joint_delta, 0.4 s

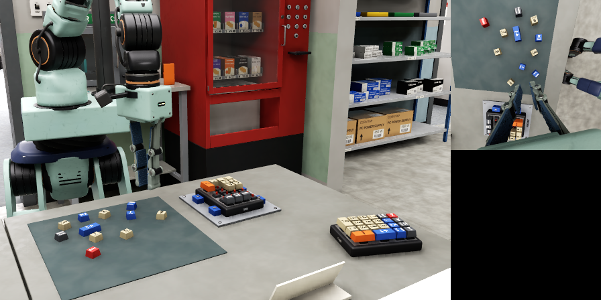R joints -33 31 -23 109 17 43 61, 485 114 73, 1 0 -100, -88 -48 -1, 22. Torso joints 371. Camera 1341 -91 385, -88 38 -28, 40 92 0

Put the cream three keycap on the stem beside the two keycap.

R622508534535496452302500
